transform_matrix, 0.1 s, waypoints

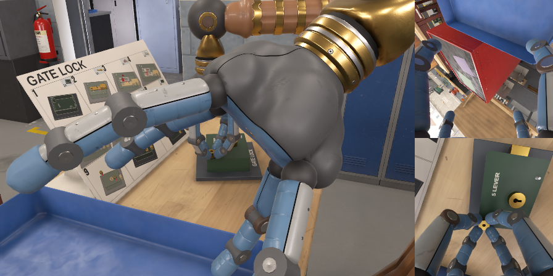R 590 -4 915, 0 0 -100, -86 51 0, 16, tips 0 -18 178, 19 -1 177, 1 17 177, -17 0 177. L 586 482 1090, 69 32 -64, -49 -45 -75, 195, tips 0 110 179, 110 0 179, 0 -110 179, -110 0 179. Base. Camera 517 700 1274, 10 -90 -42, -99 -10 -2
right matrix: -0.511 -0.860 -0.003 0.590 -0.860 0.511 -0.002 -0.004 0.003 0.001 -1.000 0.915; gripper: 0.016; thumb: 0.000 -0.018 0.178; index: 0.019 -0.001 0.177; middle: 0.001 0.017 0.177; ring: -0.017 0.000 0.177
left matrix: 0.533 -0.486 0.693 0.586 -0.832 -0.451 0.324 0.482 0.155 -0.749 -0.644 1.090; gripper: 0.195; thumb: 0.000 0.110 0.179; index: 0.110 0.000 0.179; middle: 0.000 -0.110 0.179; ring: -0.110 0.000 0.179
base: 0.000 0.000 0.000

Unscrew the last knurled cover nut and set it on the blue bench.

right matrix: -0.327 -0.945 -0.003 0.590 -0.945 0.327 -0.003 -0.005 0.004 0.002 -1.000 0.915; gripper: 0.002; thumb: 0.000 -0.010 0.173; index: 0.005 -0.001 0.169; middle: 0.001 0.004 0.169; ring: -0.005 0.000 0.170
